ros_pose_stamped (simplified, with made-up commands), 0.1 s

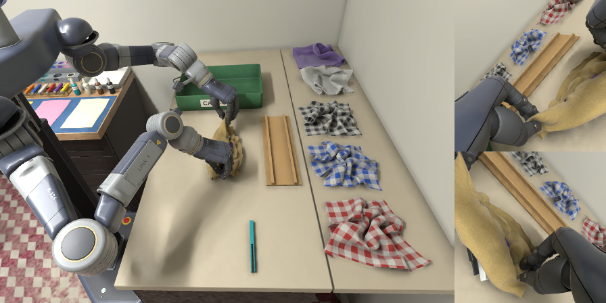R 518 -80 27, 3 1 -100, 97 25 3, 0, tips 15 40 125, 23 52 126, 7 52 126, -12 47 121, -28 49 109. L 537 107 68, 13 -5 -99, -93 34 -14, 0, tips 16 -37 124, 22 -51 126, 8 -51 126, -13 -47 122, -27 -49 109. Base. Camera 602 -637 641, -7 71 -70, 100 4 -7
right_pose: {position: {x: 0.5176, y: -0.0800, z: 0.0267}, orientation: {x: 0.611, y: 0.791, z: 0.011, w: 0.010}}
right_gripper: {position: 0.0000}
right_thumb: {thumb_x: 0.0155, thumb_y: 0.0396, thumb_z: 0.1250}
right_index: {index_x: 0.0227, index_y: 0.0523, index_z: 0.1263}
right_middle: {middle_x: 0.0069, middle_y: 0.0517, middle_z: 0.1264}
right_ring: {ring_x: -0.0123, ring_y: 0.0466, ring_z: 0.1214}
right_little: {little_x: -0.0280, little_y: 0.0493, little_z: 0.1093}
left_pose: {position: {x: 0.5368, y: 0.1074, z: 0.0684}, orientation: {x: -0.572, y: 0.817, z: -0.058, w: 0.039}}
left_gripper: {position: 0.0000}
left_thumb: {thumb_x: 0.0161, thumb_y: -0.0374, thumb_z: 0.1245}
left_index: {index_x: 0.0224, index_y: -0.0506, index_z: 0.1258}
left_middle: {middle_x: 0.0078, middle_y: -0.0506, middle_z: 0.1256}
left_ring: {ring_x: -0.0126, ring_y: -0.0468, ring_z: 0.1220}
left_little: {little_x: -0.0271, little_y: -0.0492, little_z: 0.1089}
base: {forward: 0.0000, left: 0.0000, turn_left: 0.000}

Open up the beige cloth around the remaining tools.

right_pose: {position: {x: 0.5168, y: -0.0946, z: 0.0284}, orientation: {x: 0.611, y: 0.792, z: 0.011, w: 0.010}}
right_thumb: {thumb_x: 0.0206, thumb_y: 0.0806, thumb_z: 0.1026}
right_index: {index_x: 0.0181, index_y: 0.0267, index_z: 0.1143}
right_middle: {middle_x: 0.0045, middle_y: 0.0394, middle_z: 0.1197}
right_ring: {ring_x: -0.0123, ring_y: 0.0471, ring_z: 0.1211}
right_little: {little_x: -0.0275, little_y: 0.0498, little_z: 0.1093}
left_pose: {position: {x: 0.5319, y: 0.0931, z: 0.0662}, orientation: {x: -0.572, y: 0.818, z: -0.058, w: 0.038}}
left_thumb: {thumb_x: 0.0203, thumb_y: -0.0763, thumb_z: 0.1034}
left_index: {index_x: 0.0182, index_y: -0.0267, index_z: 0.1136}
left_middle: {middle_x: 0.0052, middle_y: -0.0387, middle_z: 0.1191}
left_ring: {ring_x: -0.0125, ring_y: -0.0472, ring_z: 0.1220}
left_little: {little_x: -0.0272, little_y: -0.0491, little_z: 0.1089}
